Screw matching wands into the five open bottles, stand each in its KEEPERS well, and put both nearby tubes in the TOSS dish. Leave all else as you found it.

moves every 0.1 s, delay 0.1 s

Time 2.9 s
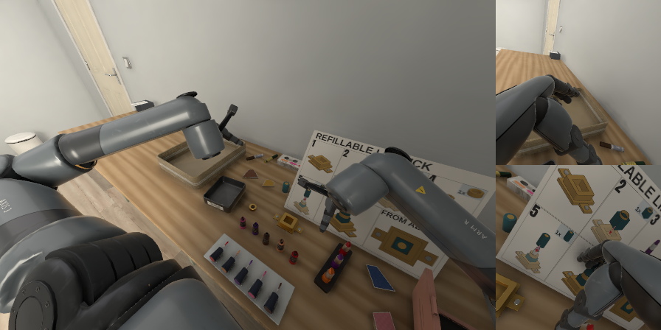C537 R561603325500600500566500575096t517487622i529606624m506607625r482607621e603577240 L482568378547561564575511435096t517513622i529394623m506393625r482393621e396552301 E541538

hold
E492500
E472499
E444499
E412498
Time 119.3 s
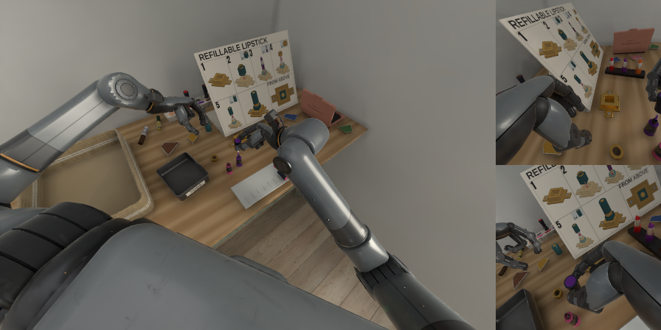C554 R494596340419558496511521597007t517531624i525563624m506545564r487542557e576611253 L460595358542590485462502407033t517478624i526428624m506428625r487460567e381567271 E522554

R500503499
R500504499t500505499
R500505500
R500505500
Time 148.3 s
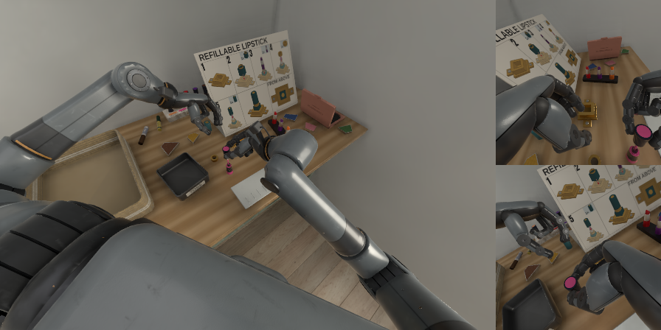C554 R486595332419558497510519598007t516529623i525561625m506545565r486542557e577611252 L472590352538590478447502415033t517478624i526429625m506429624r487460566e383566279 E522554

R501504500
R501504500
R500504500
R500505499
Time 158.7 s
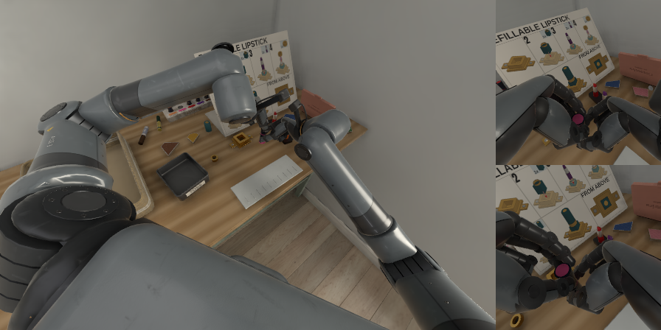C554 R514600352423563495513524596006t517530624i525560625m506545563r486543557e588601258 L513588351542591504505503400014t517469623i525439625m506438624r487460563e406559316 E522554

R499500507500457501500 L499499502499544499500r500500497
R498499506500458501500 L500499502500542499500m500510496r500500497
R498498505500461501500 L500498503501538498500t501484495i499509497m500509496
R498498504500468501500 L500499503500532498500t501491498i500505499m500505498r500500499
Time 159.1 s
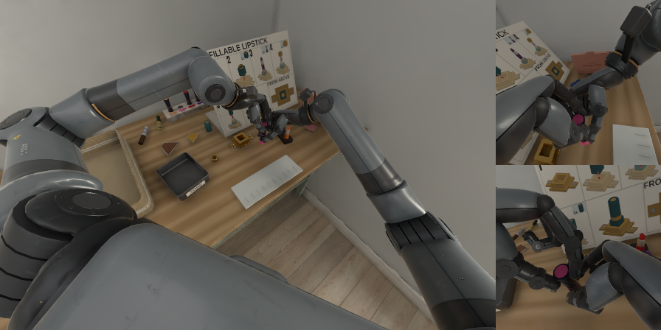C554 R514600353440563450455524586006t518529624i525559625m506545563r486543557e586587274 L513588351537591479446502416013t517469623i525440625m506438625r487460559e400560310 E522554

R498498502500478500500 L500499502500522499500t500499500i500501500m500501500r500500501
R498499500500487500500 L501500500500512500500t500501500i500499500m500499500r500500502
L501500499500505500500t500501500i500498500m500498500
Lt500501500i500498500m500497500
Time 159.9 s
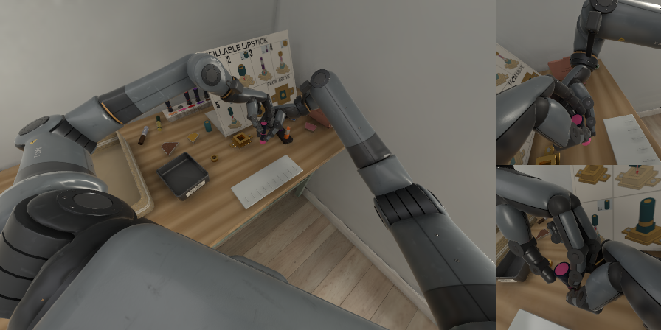C554 R514600353447563443444525579006t518529624i525559625m506545563r486543557e583583278 L513588351534590473436502423027t517475624i525432625m506431625r487460563e401562310 E522554

R504500495500535500500 L500499496500465501500r500500504e495487498
R503500493500541500500e521533457 L501500496500459501500e504491507
R502501493500545500500e510534459 L501499497501456500500e516499516
R500501493500546500500e498532465 L500499498501454500500t500497500i500504500m500503500
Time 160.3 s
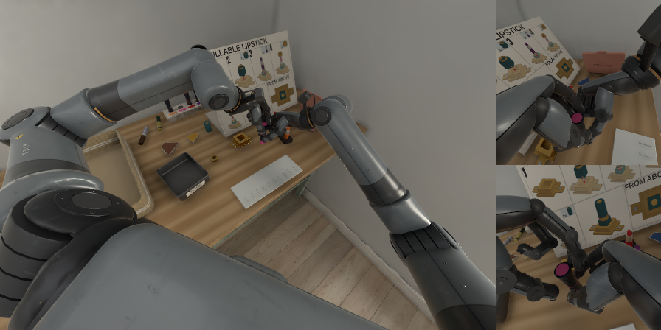C554 R514600353424563483499525597005t517531623i525560625m506545563r486543557e591597261 L513588351543590497489502401029t517476623i526431625m506431625r487460566e402559313 E522554

R499499494501539501500 L500498500501460500500t500495500i499506500m500506500
R499499496501529501500 L501499499501470500500t500495500i499506500
R499500498500516500500 L501500499500483501500t500496500i499506499m500506499
Lt500496500
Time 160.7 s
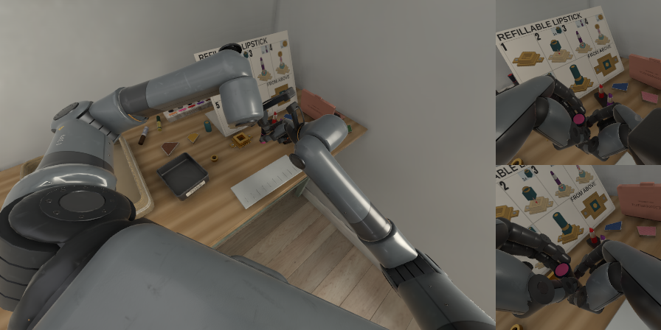C554 R514599352424562518541524588005t516531623i525560625m506545563r486543557e587606253 L513588351540590518534503406018t517471624i525437625m506436625r487460566e415562322 E522554

Lt500501500i500501500m500501500
R499501501 L500500499500501500500t501493498i500503499m500503499r500500499
R500501501500493500500 L500500499500507500500t501486496i499507498m500507497r500500497
R500501502500485500500 L499501500500515501500t502481494i499510497m500509496
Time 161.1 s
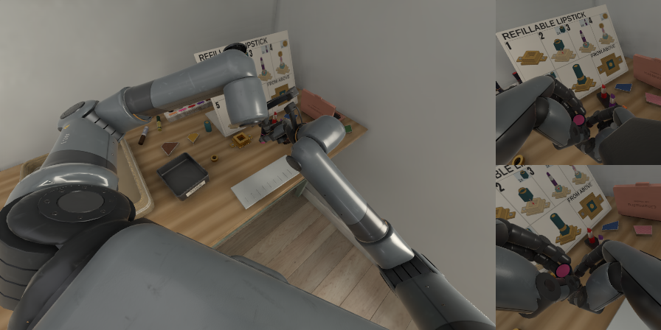C554 R514600352423562515537524590005t516531623i525560625m506545563r486543557e587605254 L514588351540590516530503405015t517470623i525438624m506437625r487460565e414562321 E522554

R500501504499473500500 L499501502500527501500m500509496r500500497
R500501506499463500500 L499501502499537500500t502482494i499510497m500510496r500500497e466490474
R500500507500459500500 L499499502499542499500
R499499507500457500500 L499499502499543499500r500500497
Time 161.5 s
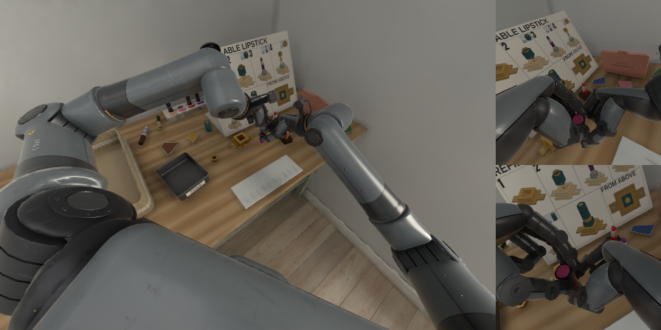C554 R514600352426563476490525596005t516530623i525560625m506545563r486543557e592594263 L513589351541591493480502402014t517469623i525440624m506438624r487460562e401558312 E522554

R498498506500459500500 L500498503500540499500i499509497r500500497
R497498505500464501500 L500498503500536498500e503518499
R497499502500473501500 L500499502500527498500t502483495r500499498
R498499501500483500500t503512497i499489497 L501500501500517499500
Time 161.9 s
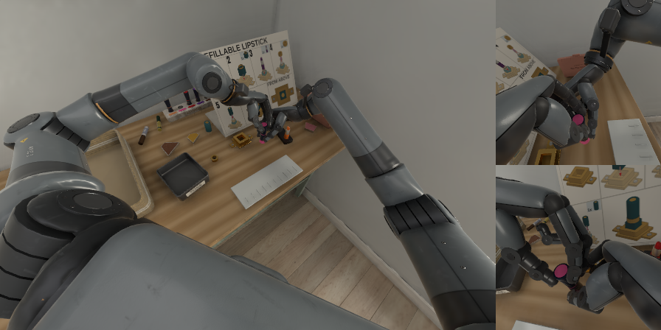C554 R513600353447562442442524578005t517530624i525560624m506545563r486543557e583581278 L513588351534590473434502425013t518469623i525440624m506438624r487459559e401563310 E522554

R500499499500496500500t501505499i500496499 L501499499500508500500
R502499498500506500500t499500500i500501500 L501499499500503500500t500484495i499508498m500508497r500499499
R502499499500507499500t499499500i500502500
Rt500498500i500502500 L500500499t500485495i499507498r500499499
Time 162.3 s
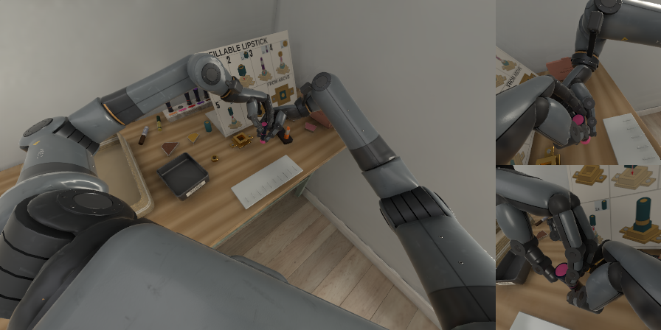C554 R513600353447562443443524579007t517529624i525561625m506545563r486543557e583582278 L513588351532590471428503430014t517469623i525440625m506438625r487458557e402565311 E522554

Rt500498500i500502500 Lt500486496m500508497r500499499
Rt500495500i500505500m500500501r500500501 Lt501487496i500506498m500507497
Rt500495500i501507500m500499506r500499505 Lt501488496
R501500499m500500507 Lt501488497
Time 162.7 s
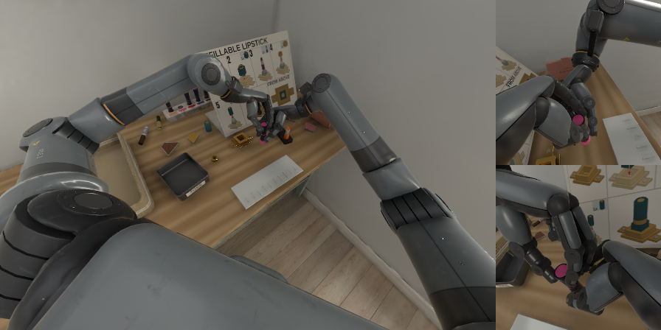C554 R513600353447562443444525579014t516525624i525566625m506544565r487542558e584582278 L513588351532590471428503430014t517469623i525440625m506438625r486457556e402565311 E522554

Rm500501507r500499505
Rm500500506r500499505 Lt501487496
Rr500499505
Rm500499503
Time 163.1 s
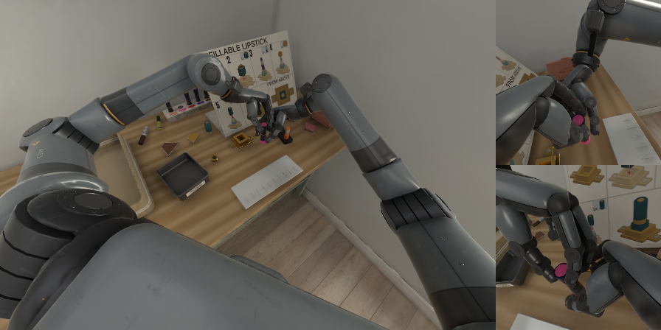C554 R514600353447562443444525579017t517523624i526569625m506544573r487541565e584582278 L513588351532590471428502430014t517469623i525440625m506438625r486457556e402565311 E522554

R502498502
R504497504
R510494503501502500500 L499498499t501486496m500508497
R518491501501504499500 L498497498
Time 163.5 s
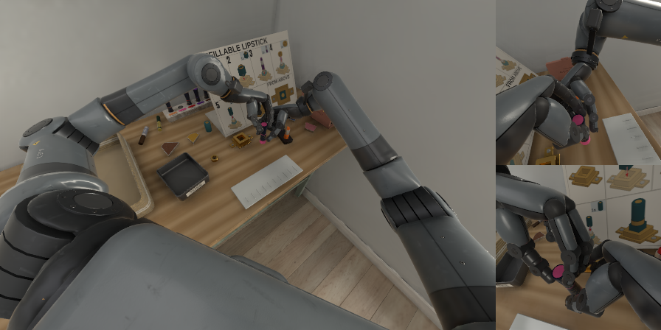C554 R516599354446563444445524580017t517523624i526569625m506544575r487541566e585581278 L513588351532590471428503430014t517469623i525440625m506438625r486457556e402565311 E522554

R527489493503506497500 L494496498
R534487484504509495500 L489494500500499500500
R540485474505513494500 L479491502500498501500
R543485466506515494500 L469489505501497501500
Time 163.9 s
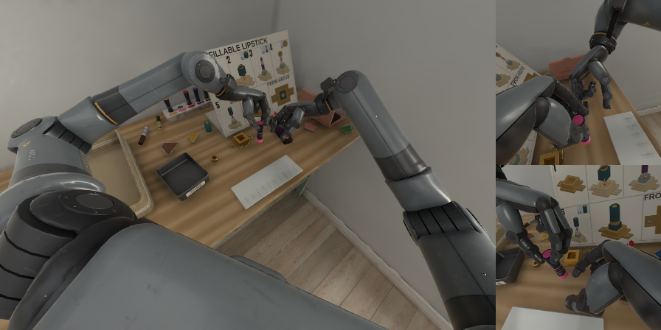C554 R530593348443570456459523588017t517523624i526569625m506544575r487541566e598584267 L508585351532590471430502429014t517469623i525440625m506438625r486457556e398562307 E522554

R544485462507515493500 L458486508501495500500
R543486461507515493500 L451485510501495500500
R540487464506515493500 L448486512502494501500e481497471
R536488468505513494500 L449489513502491501500e488525474
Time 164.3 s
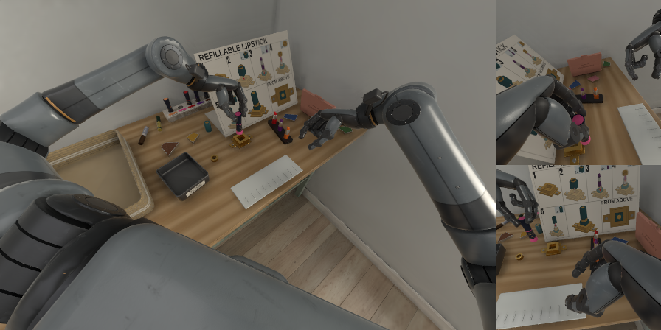C554 R549587333443579478483515597017t517523624i526569625m506544575r487541566e613585244 L488579356534591476436504424014t517469623i525440625m506438625r486457556e388556295 E522554

R524492480503508496500 L450495517503487501500e492527477
R509497493 L452501521504483502500
L457508523505480502500
R500500501 L460512525506477503500
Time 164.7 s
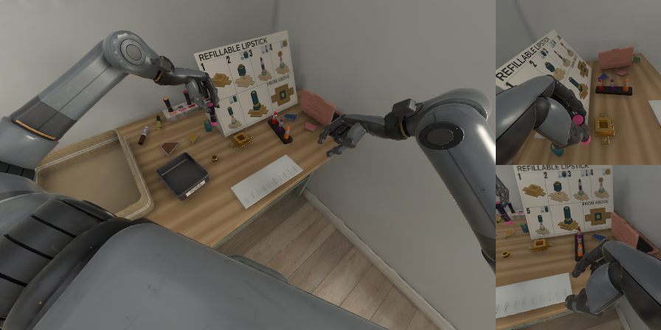C554 R555585328445582485491513599017t517523624i526569625m506544575r487541566e616585236 L468579365537592491456509411014t517469623i525440625m506438625r486457556e384564284 E522554

L462514526506474503500
L463514527507474502500
L464513530507476502500
L464512534506479502500
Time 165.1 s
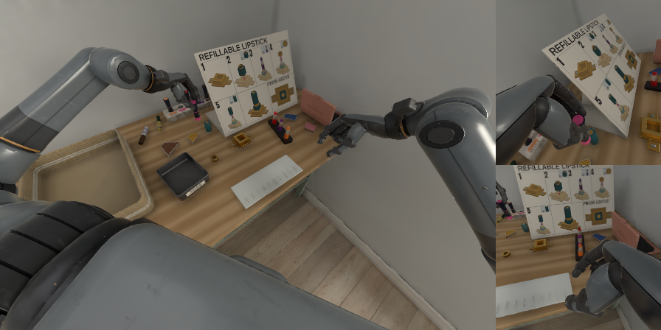C554 R555585328445582484491513599017t517523624i526569625m506544575r487541566e616585236 L451585378533593513491517402014t517469623i525440625m506438625r486457556e382564278 E522554

L466509539505482502500
L467506543505486502500
L468504546504489502500
L469504548503491501500e510502524
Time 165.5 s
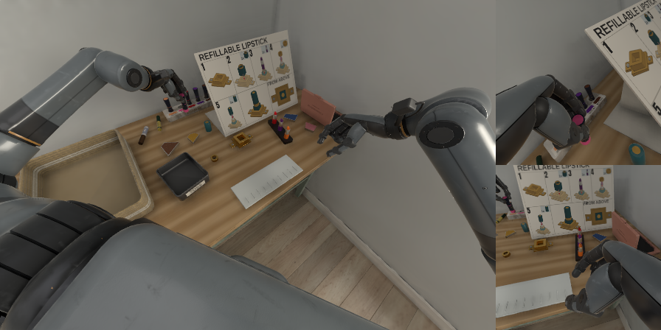C554 R555585328445582484491513599017t517523624i526569625m506544575r487541566e616585236 L437588396527593525511523403014t517469623i525440625m506438625r486457556e383561283 E522554

L472506544503493501500
L477510537503494500500
L483514527502496500500
L489517517502497501500
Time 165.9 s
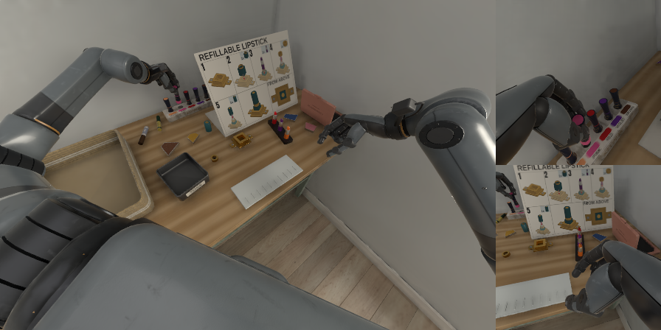C554 R555585328445582484491513599017t517523624i526569625m506544575r487541566e616585236 L426592412524592529519525405014t517469623i525440625m506438625r486457556e388564292 E522554

L495513509
hold
L500501501
hold
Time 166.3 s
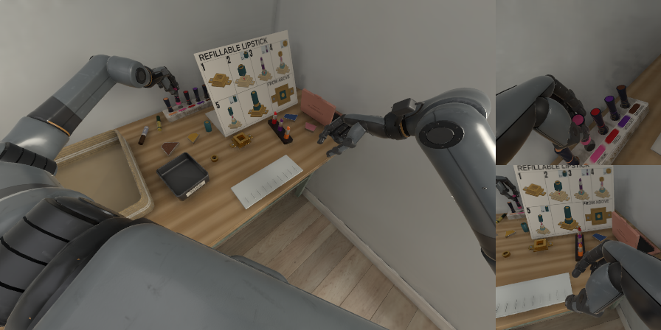C554 R555585328445582484491513599017t517523624i526569625m506544575r487541566e616585236 L425595415523592531520527406014t517469623i525440625m506438625r486457556e389566293 E522554

hold
L500501500
L500503500501500500500
L501507500
L501508500501500500500
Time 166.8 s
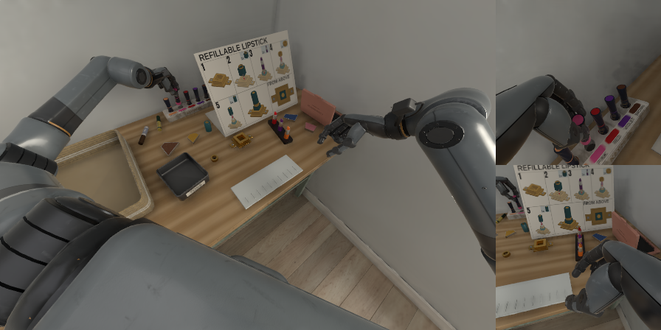C554 R555585328445582484491513599017t517523624i526569625m506544575r487541566e616585236 L425596415523592532520528406014t517469623i525440625m506438625r486457556e389567293 E522554

L500508500501500500500
L500508499501500500500
L501505498
L501503498
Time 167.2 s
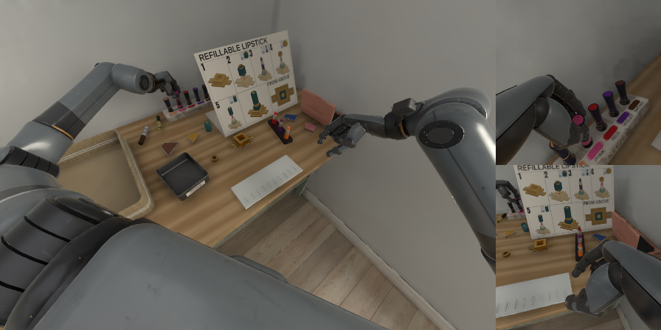C554 R555585328445582484491513599017t517523624i526569625m506544575r487541566e616585236 L425600415523592533520529406014t517469623i525440625m506438625r486457556e389568292 E522554

L500501500497500498500
L498500502494500496500
L496500506492500494500
L495500508490500492500
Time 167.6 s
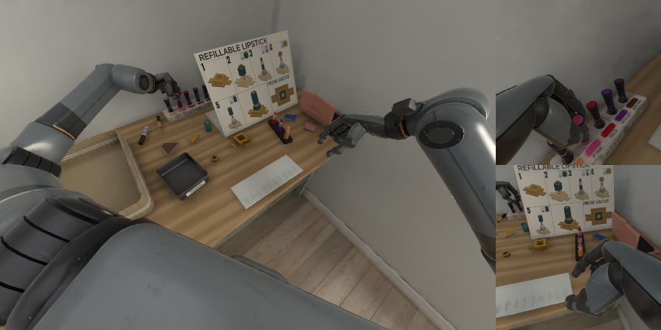C554 R555585328445582484491513599017t517523624i526569625m506544575r487541566e616585236 L425600415527592528521522405014t517469623i525440625m506438625r486457556e391568295 E522554

L494501508490500492500
L495503507491500493500
L496505505493500495500
L497505503496500497500
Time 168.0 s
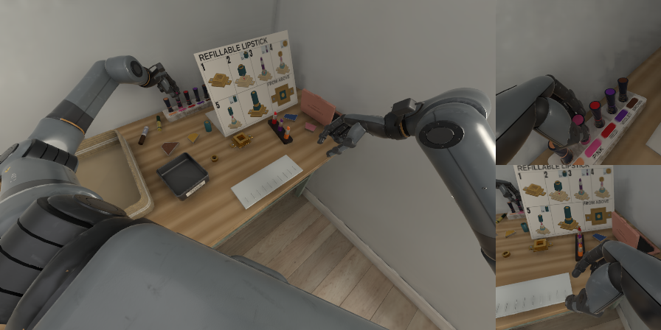C554 R555585328445582484491513599017t517523624i526569625m506544575r487541566e616585236 L423601418537592514522506403014t517469623i525440625m506438625r486457556e395570301 E522554

L498506502498500499500
L499506501
L500504500500500500500
hold
